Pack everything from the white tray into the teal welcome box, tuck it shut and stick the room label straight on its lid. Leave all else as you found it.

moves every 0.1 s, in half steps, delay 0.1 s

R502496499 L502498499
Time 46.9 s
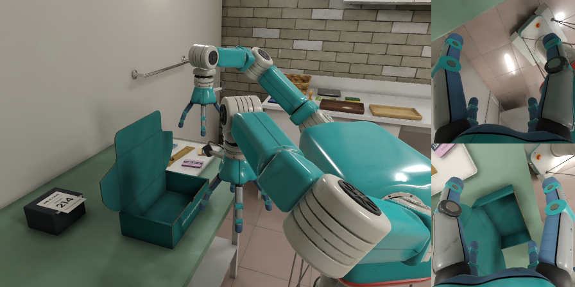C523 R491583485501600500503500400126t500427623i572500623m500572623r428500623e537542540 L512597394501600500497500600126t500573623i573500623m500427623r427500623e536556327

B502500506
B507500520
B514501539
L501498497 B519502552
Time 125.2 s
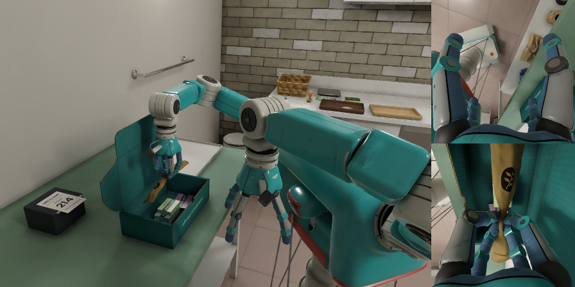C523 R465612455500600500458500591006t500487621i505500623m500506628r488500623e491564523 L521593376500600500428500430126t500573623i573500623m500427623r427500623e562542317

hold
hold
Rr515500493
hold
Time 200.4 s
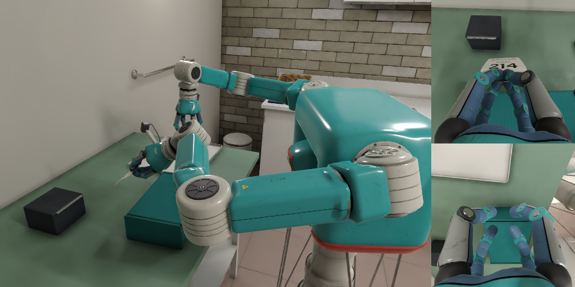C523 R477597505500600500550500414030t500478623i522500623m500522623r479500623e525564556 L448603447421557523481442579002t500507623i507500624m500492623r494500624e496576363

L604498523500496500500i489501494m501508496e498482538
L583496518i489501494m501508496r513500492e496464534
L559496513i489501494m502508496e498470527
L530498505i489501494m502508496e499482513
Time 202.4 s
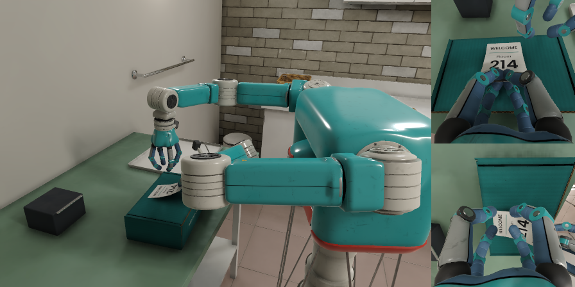C523 R461612466500600500550500414030t500478623i522500623m500522623r479500623e507565521 L478619451420557518480446582002t500507623i507500624m500492623r494500624e496569376

R498544458 L506512500i489501494m502508496r514501492e500496506
R505542474500500500500 Li489501494m502508496r514501492e500502500
R506534489 Li489501494m502508496r514501492
R503524497 Li489501494m502508496r514501492
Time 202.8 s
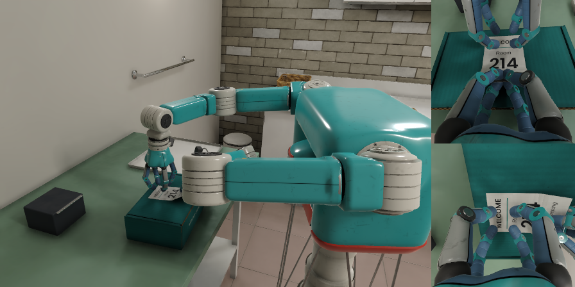C523 R459623455500600500550500414030t500478623i522500623m500522623r479500623e506570511 L479623451420557518480446582002t500507623i507500624m500492623r494500624e496569377

R503512501 Li489501494m502508496r514501492
Li489501494m502508496
Li489501494m502508496r514501492
Li489501494m502508496r514501492
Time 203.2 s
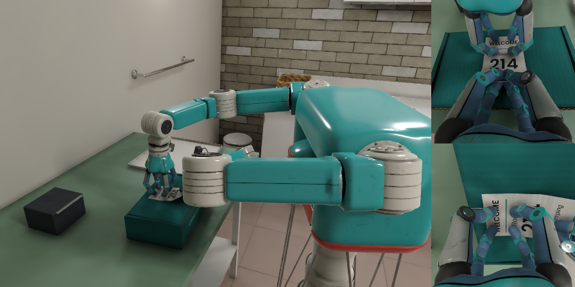C523 R460625455500600500550500414029t500478623i521500623m500521623r479500623e506572510 L479623451420557518480446582002t500507623i507500624m500492623r494500624e496570377

Lt501495498i491501496m502506497r511501494
R503504501 Lt500498499i497500499m501502499r504500498
Ri501500501m500502501 Lt500501500i501500500m500499500r499500500
Lt500502500i502500500m500498500r498500500
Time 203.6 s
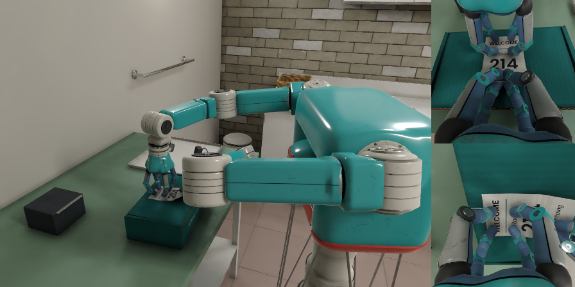C523 R460625455500600500550500414029t500478623i521500623m500521623r479500623e506572510 L479623451420557518480446582003t500508624i507500624m500492623r493500624e496570377

Lt500503499i503500499m500497499r496500499
Lt500504499i504500499m500496499r495500499
Rr499500501 Lt500506499i508500499m500492499r490500499
Ri501500502 Lt500505500i507500500m500492500r490500500
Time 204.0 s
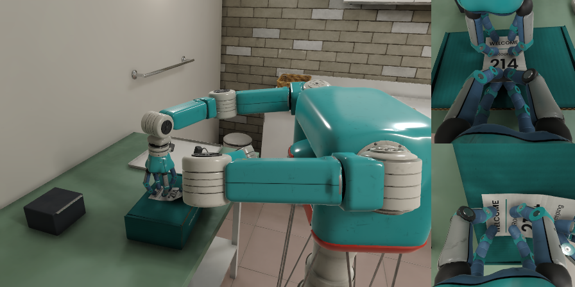C523 R460625455500600500550500414029t500478623i521500623m500521623r479500623e506572510 L479623451420557518480446582009t500511623i510500624m500489623r491500623e496570377

Rt500500501m500503502 Li505500500m500495501r490500500
Li502500500r493500500
Ri501500501
R501506502t500499500 Lm500501500r498500500
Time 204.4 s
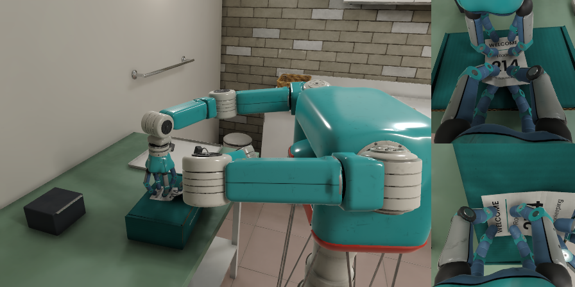C523 R460625455500600500551500414030t500479623i522500624m500522624r479500623e506572510 L479623451420557518480446582021t500516623i516500623m500482623r481500623e496570377

Rm500501500 Lr499500500
Lr501500500
Lr502500500
Lr503500500
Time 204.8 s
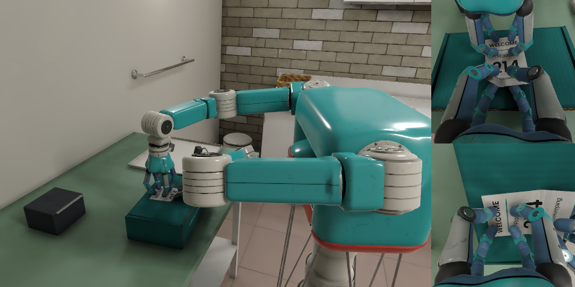C523 R460625455500600500551500414031t500479623i522500624m500522624r479500623e506572510 L479623451420557518480446582020t500516623i516500623m500482623r480500623e496570377

Ri500500499 Lr503500500
Rr498500501 Lr504500500
Rm500500499 Lm500502500
hold
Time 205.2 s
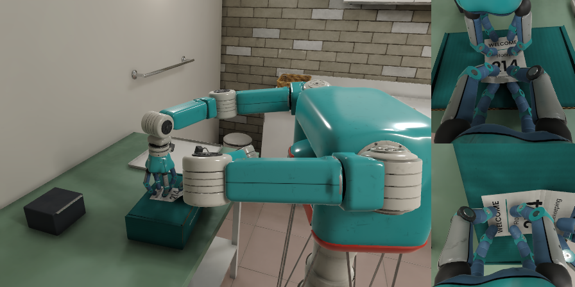C523 R460625455500600500550500414031t500479623i522500623m500523624r479500623e506572510 L479623451420557518480446582020t500516623i516500623m500483623r483500624e496570377

hold
Rm500499500r497500501
hold
Rt500498500
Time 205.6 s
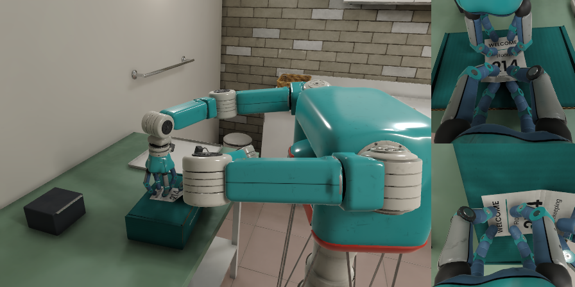C523 R460625455500600500550500414030t500479623i522500623m500522623r479500623e506572510 L479623451420557518480446582018t500516623i516500623m500484623r485500624e496570377

hold
hold
hold
Rt500499501i499500500m500499500r499500501 L507496497501500487500
Rt500503499i493500498m500493498r506500498 L517496495502498473500
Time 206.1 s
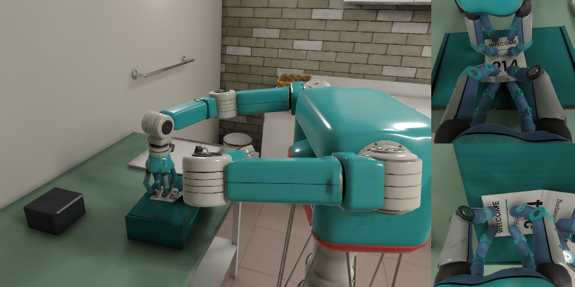C523 R460625455500600500550500414030t500478622i522500623m500522623r479500623e506572510 L479623451421558518479446582018t500516623i516500623m500484623r485500624e496570377

Rt500507497i488500495m500488495r511500495 L523496493499498466500
Rt500508497i488500495m500488495r513500495 L527494491494498464500
Rt500498502i505500502m500505502r495500502 L518488480494498468500
Rt500494503 L503482464494500474500
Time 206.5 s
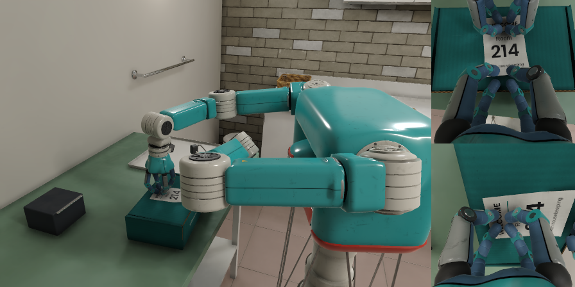C523 R459626455500600500550500414014t500484620i511500619m500511619r489500619e506572511 L485622449438577516465455582018t500516623i516500623m500484623r485500624e496569373

Rt500492504m500510504 L485476437494500481500
Rt500492504r494500502 L470468415495500483500
Rt500493503i504500501m500505501r495500502 L456462401495500483500
R501500502t500492503m500504501 L448458398496500484500
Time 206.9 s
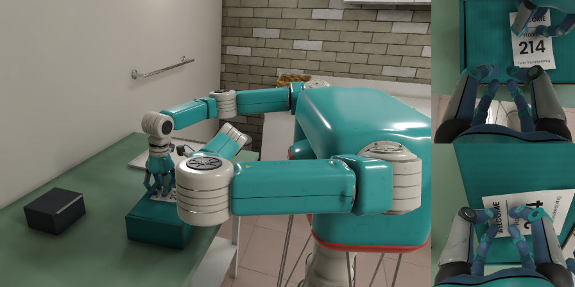C523 R460626454500600500550500414026t500481622i520500623m500520623r480500622e506572510 L481617434450586513459463584018t500516623i516500623m500484623r485500624e496564359

R503482503r496500502 L441454403496500484500e525462406
R509462501t500493502i500500501m500501500 L436452410495500487500e527460422
R527462493t500500499i499500500m500499500r499500500 L428450417495500487500
R549476487t500504499i499500500r501500499 L426452424497500488500
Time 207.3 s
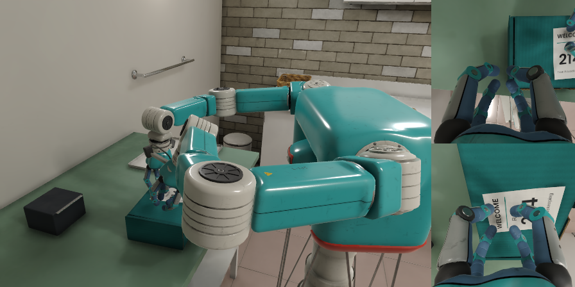C523 R461621454500600500550500414036t500474625i522500624m500523623r477500624e506570511 L467607413460591510455471585018t500516623i516500623m500484623r485500624e501556337

R563494485t500504499 L439462440498500490500
R566502482 L455470458497500493500
R549514487 L478482477
R526524494
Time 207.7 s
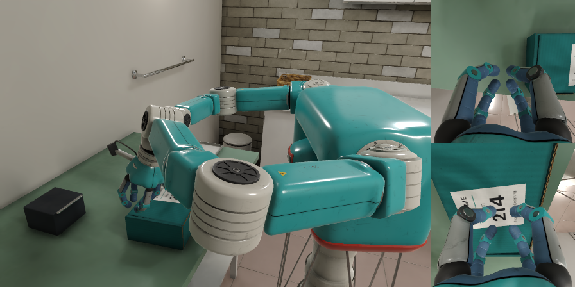C523 R475621451500600500550500414031t500478624i522500623m500522623r478500623e507571516 L455600400467594509453476585018t500516623i516500623m500484623r485500624e505552331

R510528498
R502524499
R502512499
R502504499
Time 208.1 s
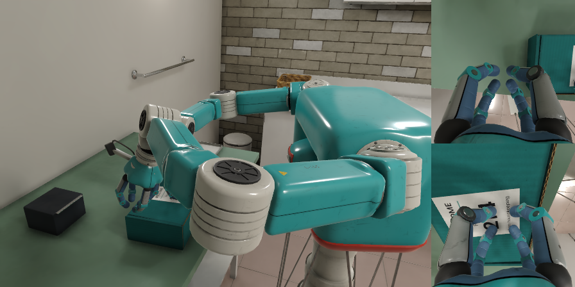C523 R476626451500600500550500414031t500478623i522500623m500522623r478500623e507574516 L455600400467594509453476585018t500516623i516500623m500484623r485500624e505552331

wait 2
R501504497500502500500t500501500
R500504496500506500500
R500504494499508498500
R500504494497508499500
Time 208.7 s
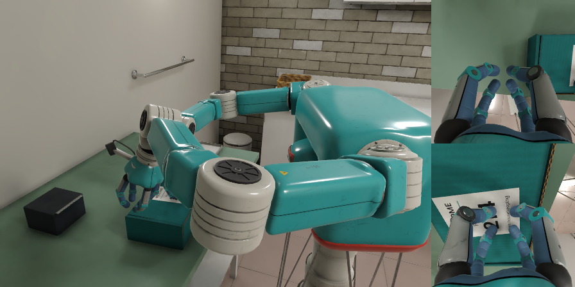C523 R475626450499600501548501413030t500478623i522500623m500522623r478500623e507574515 L455600400467594509453476585018t500516623i516500623m500484623r485500624e505552331

R500504494497508499500r500500501
R500504494499508498500 L500496500
R500504494500508500500
R500504494500506500500
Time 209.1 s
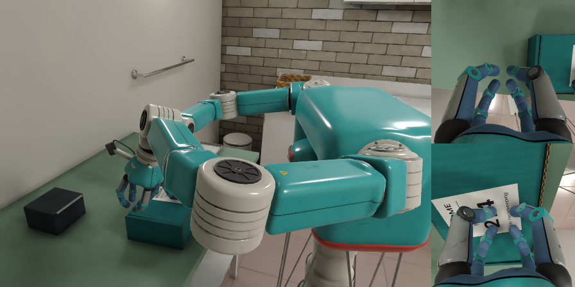C523 R475626450500600501543501410030t500478623i522500623m500521623r479500623e507574514 L455600400467594509453476585018t500516623i516500623m500484623r485500624e505552331

Rr498500501
Rr497500501
Rm500501500
Rr496500501
R499502498
R489502504497498499500r495500501
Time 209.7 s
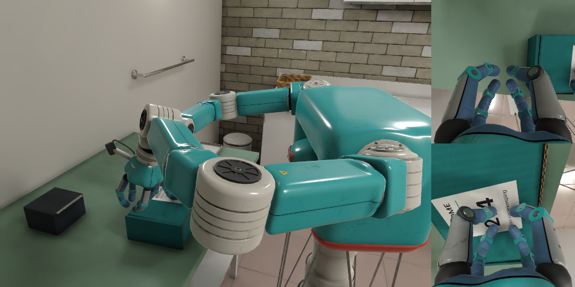C523 R475626449500600501540501408030t500479623i522500623m500522623r480500623e507574514 L455600400467594509453476585018t500516623i516500623m500484623r485500624e505552331

R477500512497496499500
R471500518500494500500
R469500519500492500500t500498500
R469500519500490500500r496500502
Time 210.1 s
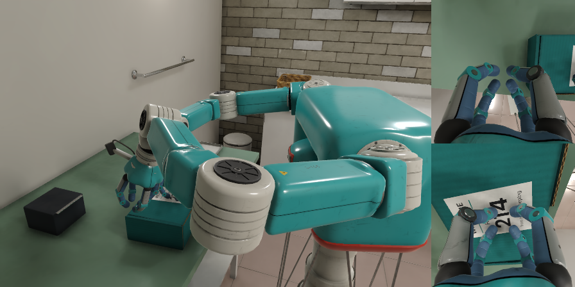C523 R470626451500600500543500410028t500480623i522500623m500522623r479500623e507574514 L455600400467594509453476585018t500516623i516500623m500484623r485500624e505552331

R469500519500490500500t500498501
R469500519500492500500t500498501
R472500516500492500500
R483502511
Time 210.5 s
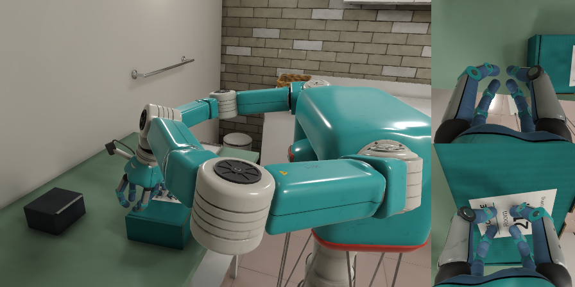C523 R463625455500600500549500413030t500479623i522500623m500522623r479500623e507573513 L455600400467594509453476585018t500516623i516500623m500484623r485500624e505552331

Rt500498501
hold
hold
R499470503t500488501i509500500m500508500r486500501 Lt500508500i508500500m500492500r491500500
R500440506t500479500i515500500m500515500r477500501 Lt500517500i517500500m500483500r483500500
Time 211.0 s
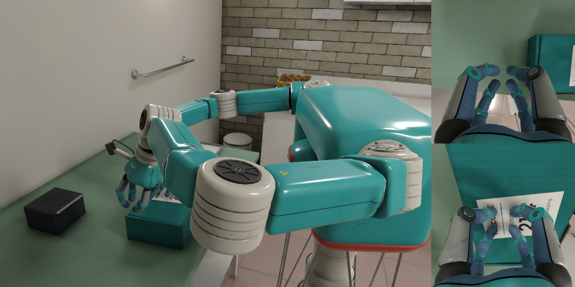C523 R462625455500600500551500414031t500478623i522500623m500522623r477500623e507573513 L455600400467594509453476585019t500516623i516500623m500484623r485500624e505552331

R509422518t500485499r485500499 Lt500519500i520500500m500480500r480500500
R519424537t500494499r494500499e505462545 Lt500514500
R530440570r501500499e512466573
R542458593r502500500
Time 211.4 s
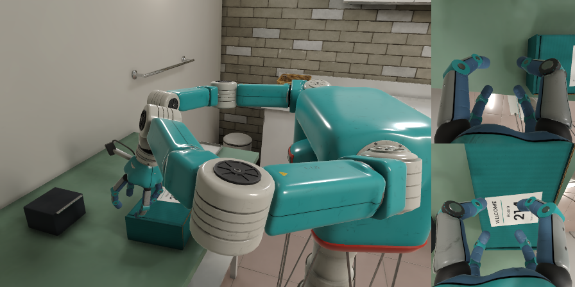C523 R464610462500600500551500414061t500462623i536500623m500536623r461500623e507565518 L455600400467594509453476585057t500535623i535500623m500466623r466500624e505552331

R548466604t500501500r502500500
R549466605
R547466606
R546466602
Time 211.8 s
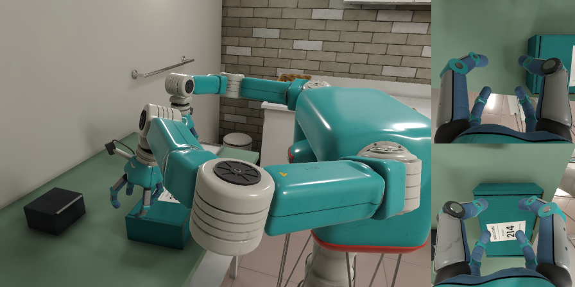C523 R474602485500600500551500414061t500463623i536500623m500537623r463500623e514562540 L455600400467594509453476585060t500537623i537500623m500464623r464500624e505552331

R538472584502498499500
R528480560
R516488528
R506496509 L502498499
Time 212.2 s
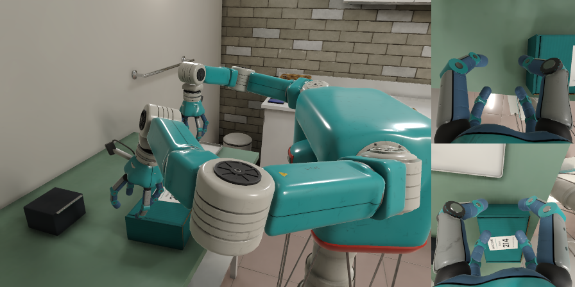C523 R481597501500600500551500414061t500463623i536500623m500537623r463500623e525559556 L455600400467594509453476585060t500537623i537500623m500464623r464500624e505552331

hold
hold
hold
hold
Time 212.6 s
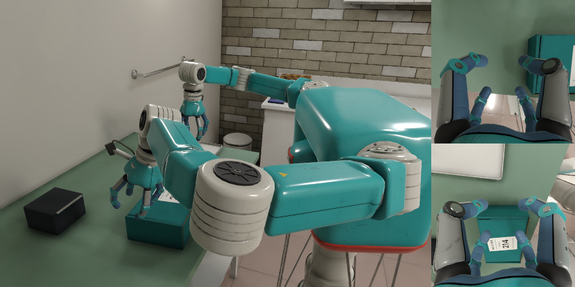C523 R481597502500600500551500414061t500463623i536500623m500537623r463500623e526559557 L455600400467594509453476585060t500537623i537500623m500464623r464500624e505552331

hold
R502496499
hold
hold
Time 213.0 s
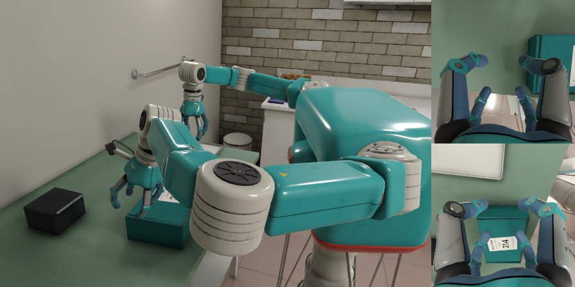C523 R481597502500600500551500414061t500463623i536500623m500537623r463500623e526559557 L455600400467594509453476585060t500537623i537500623m500464623r464500624e505552331

hold
hold
hold
hold
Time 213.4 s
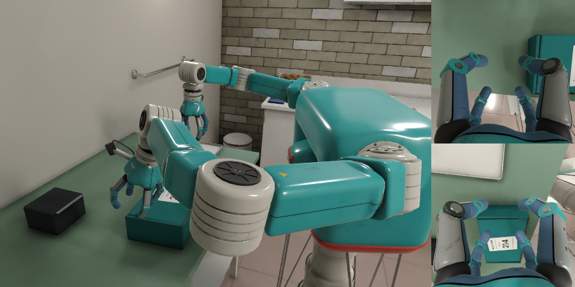C523 R481597502500600500551500414061t500463623i536500623m500537623r463500623e526559557 L455600400467594509453476585060t500537623i537500623m500464623r464500624e505552331

done
